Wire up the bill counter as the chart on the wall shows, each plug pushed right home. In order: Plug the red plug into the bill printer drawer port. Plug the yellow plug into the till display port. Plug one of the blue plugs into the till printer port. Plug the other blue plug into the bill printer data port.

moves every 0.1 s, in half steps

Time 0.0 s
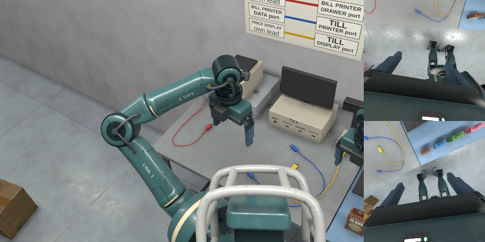C544 R587714398500600500565500424110e604670326 L507689426500600500565500424110e437658415

hold
hold
B500502500
B500505501
B500507501
B501509502
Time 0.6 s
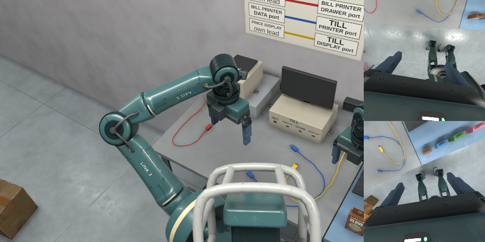C544 R585713400500600500565500424110e603670327 L506689428500600500565500424110e436658416

B501512502
B500514502
B500516502
B501518503
B501520504
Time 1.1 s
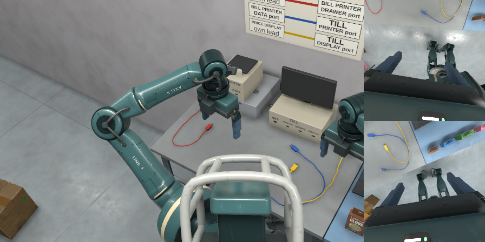C544 R579713407500600500566500425110e598670335 L499688435500600500566500425110e430658422

B501522504
B501523504
B501525504
B501527504
B501529505
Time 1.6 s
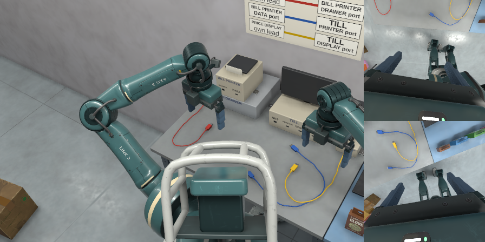C544 R569714419500600500567500426110e589670347 L489688446500600500567500426110e420658432

B501530505
B501532505
B501533505
B501534506
B501535506
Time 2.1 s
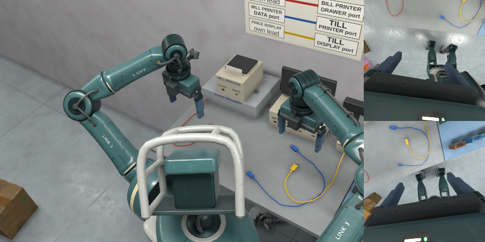C544 R555714435500600500569500427110e578670362 L474688459500600500568500427110e406658444

B502536506
B502537506
B501538506
B501539506
B501539507
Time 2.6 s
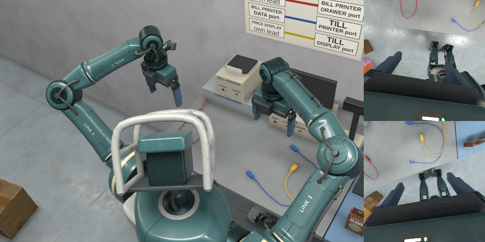C544 R539713453500600500570500429110e563670380 L457689475500600500570500429110e390658458

B502539507
B502539506
B501539506
B501540507
B501539507
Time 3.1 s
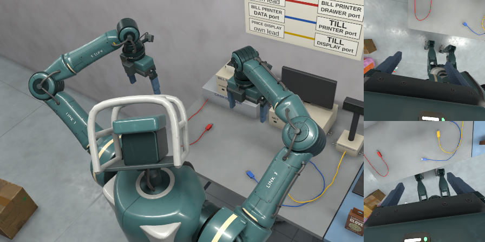C544 R521713471500600500572500431110e548670399 L440688491500600500572500431110e373658472

B502539506
B502538506
B501538506
B501537506
B501536506
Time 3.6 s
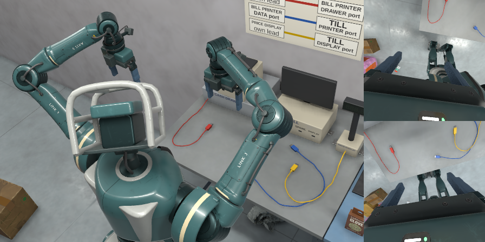C544 R504713487500600500574500432110e532670417 L422688506500600500574500432110e356658485

B501535506
B501534506
B502533506
B502531505
B501530505
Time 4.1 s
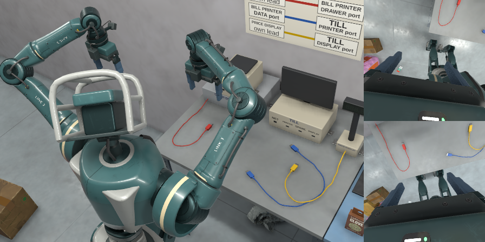C544 R489714502500600499575500434110e519670432 L407689519500600500575500434110e340658496

B501528505
B501527504
B501526504
B501524504
B501521504
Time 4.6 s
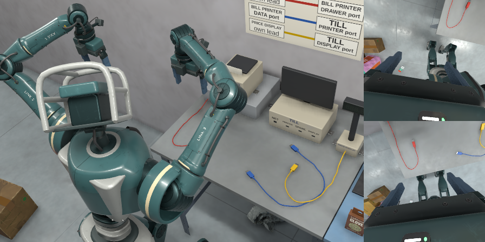C544 R477714513500600499576500435110e508670444 L395689528500600500576500435110e328658505

B500519503
B500518503
B501516502
B501513502
B501511502
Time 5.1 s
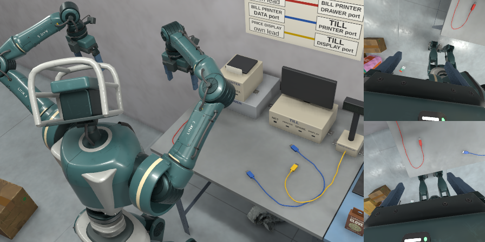C544 R470714519500600499577500436110e500670451 L387689534500600500577500436110e320658510

B500509502
B500506501
B500504500
hold
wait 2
R500502500 L500502500
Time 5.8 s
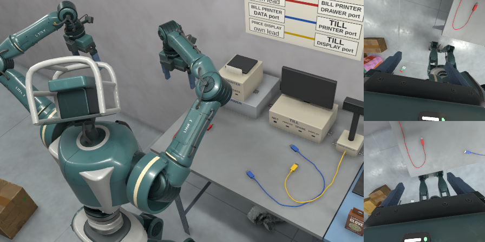C544 R468713521500600500577500436110e498670453 L385688535500600500577500436110e318658512

R500512500e500510500 L500512500e500510500
R500526500e500526500 L500526500e500526500
R500540500e500540500 L500538500e500540500
R500548500e502546500 L500548500e498546502
R500552500e502546500 L500552500e498546502
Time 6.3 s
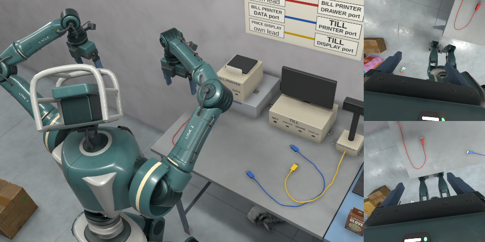C544 R468722521500600500577500436110e498677453 L385697535500600500577500436110e317666512

R500546500e502544500 L500548500e498544502
R500540500e500540500 L500540500e500540500
R500538500e500540500 L500538500e500538500
R500538500e500540500 L500538500e500538500
R500538500e500538500 L500536500e500538500
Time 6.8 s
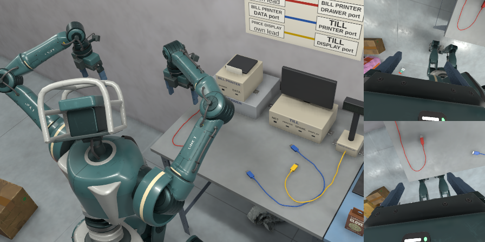C544 R468734521500600500577500436110e499689453 L385709535500600500577500436110e317678513

R500532500e498536500 L500532500e502536498
R500520500e496528498 L500520500e504528496
hold
hold
hold
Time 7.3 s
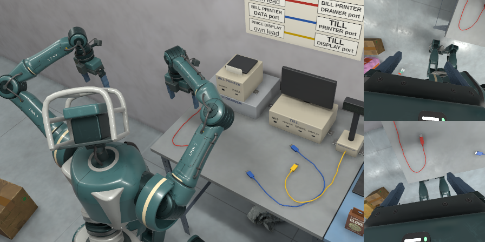C544 R468738521500600500577500436110e498695453 L385713535500600500577500436110e318683512

hold
hold
R508518501506500496460
R518540505511500491460
R529564508517502485460
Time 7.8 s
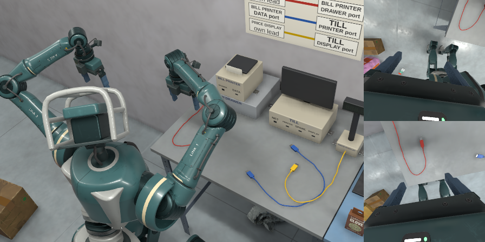C544 R470743521503600504577500436096e500696452 L385713535500600500577500436110e318683512

R535584510525504480464
R539592512527502478500e529514478
R541592511527502478500e523514484
R539592514525502480500e518520495
R533588518521502483500e512524505
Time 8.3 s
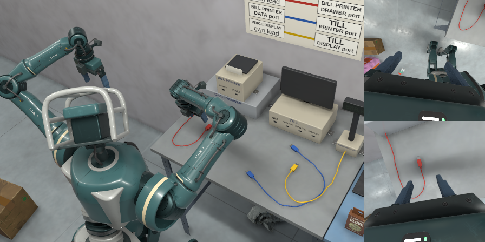C544 R480768524523594526576500434060e507700448 L385713535500600500577500436110e318683512

R525568518513500489500e507524512
R517548515508500495500
R511528509504500498500
R504512506
R500504502
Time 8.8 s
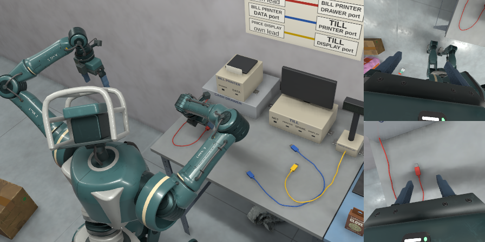C544 R485780527528590533575500434060e508705450 L385713535500600500577500436110e318683512

R500502500
hold
hold
hold
R499516512500500500467
R500532526
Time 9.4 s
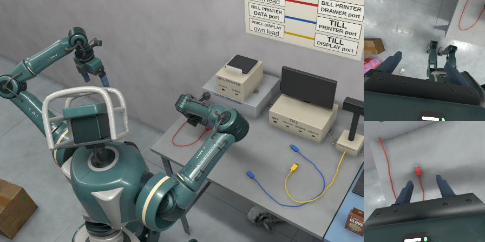C544 R485781528528590533575500434055e508706451 L385713535500600500577500436110e318683512

R500544536
R502548536
R504544530500498500500
R505534520e491518517
R507530514
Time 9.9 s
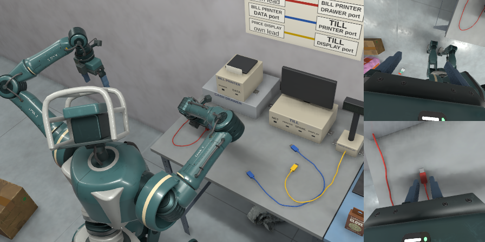C544 R486793537528590533576500435027e505714459 L385713535500600500577500436110e318683512

R507526512
R504516506
R502504502
hold
R500500500500500500473
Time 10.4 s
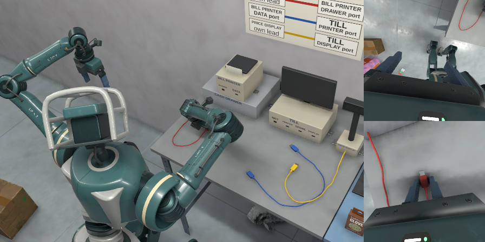C544 R487797538528590533576500435027e505717460 L385713535500600500577500436110e318683512

hold
hold
hold
hold
hold
R500480500
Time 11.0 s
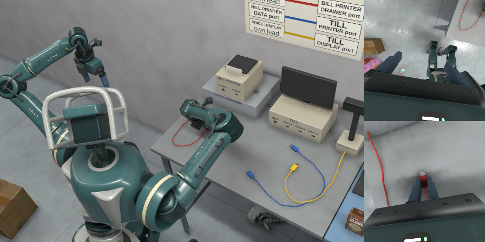C544 R487797538528590533576500435016e505717460 L385713535500600500577500436110e318683512

R500458500
R503434508
R507420520e492466493
R515422543500498500500e480476507
R520434565e471492522
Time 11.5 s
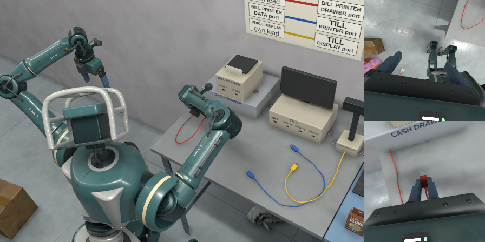C544 R488779543528590533577500436016e503710459 L385713535500600500577500436110e318684512

R524450567500498500500
R522462559502498500500
R521478547
R522490537
R516496523
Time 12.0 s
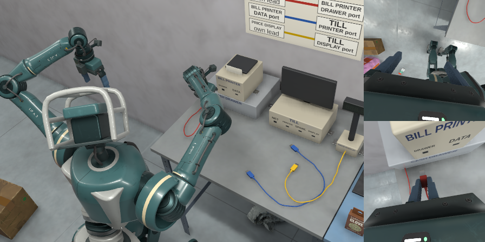C544 R495770558527590534577500437016e496714467 L385713535500600500577500436110e318683512

R507498512
hold
R502500502
hold
hold
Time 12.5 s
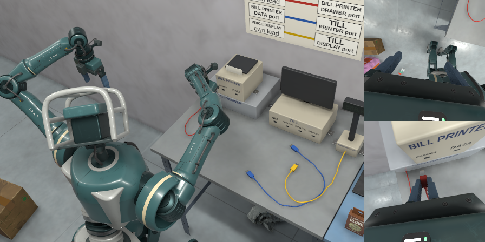C544 R496770560528590534577500437016e495715468 L385713535500600500577500436110e318683512

R500500500500498500500
hold
R500500500500500500500
hold
R502500500
R514500501
